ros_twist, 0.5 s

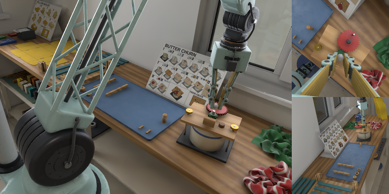R 660 -124 216, 0 1 -100, 56 -83 -1, 21. Base. Camera -148 -395 716, 67 53 -53, 65 -76 7

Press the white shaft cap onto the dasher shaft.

twist: {linear: {x: -0.001, y: -0.001, z: -0.035}, angular: {x: 0.00, y: 0.00, z: 0.00}}
gripper: {position: 0.000}
cmd_vel: {linear: {x: 0.000, y: 0.000}, angular: {z: 0.000}}
